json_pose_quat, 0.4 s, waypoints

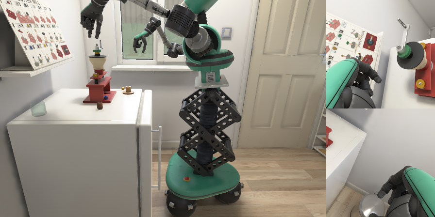R 459 -103 1071, -3 15 -99, 98 20 1, 17, tips 15 24 124, 15 70 125, 7 43 74, -10 41 66, -21 39 60. L 534 401 1184, 13 13 -98, -76 65 -2, 40, tips 15 -9 124, 15 -85 125, 6 -44 74, -10 -40 66, -21 -39 59. Base. Camera 56 1367 1219, 15 -93 -35, -99 -16 2
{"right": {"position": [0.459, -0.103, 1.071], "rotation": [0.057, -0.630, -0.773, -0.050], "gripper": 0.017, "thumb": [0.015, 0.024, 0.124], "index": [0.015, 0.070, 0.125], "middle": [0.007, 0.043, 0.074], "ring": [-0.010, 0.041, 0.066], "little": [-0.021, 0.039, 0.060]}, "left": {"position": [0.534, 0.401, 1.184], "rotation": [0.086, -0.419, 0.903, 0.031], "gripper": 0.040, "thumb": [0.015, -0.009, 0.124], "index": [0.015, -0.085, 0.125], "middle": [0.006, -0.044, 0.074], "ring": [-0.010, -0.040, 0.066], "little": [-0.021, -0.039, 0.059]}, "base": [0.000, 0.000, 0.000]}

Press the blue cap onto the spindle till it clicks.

{"right": {"position": [0.459, -0.104, 1.071], "rotation": [0.057, -0.630, -0.773, -0.049], "thumb": [0.015, 0.025, 0.124]}, "left": {"position": [0.450, 0.408, 1.124], "rotation": [0.194, -0.366, 0.907, 0.071], "gripper": 0.023, "thumb": [0.015, -0.017, 0.124], "index": [0.015, -0.075, 0.125]}}
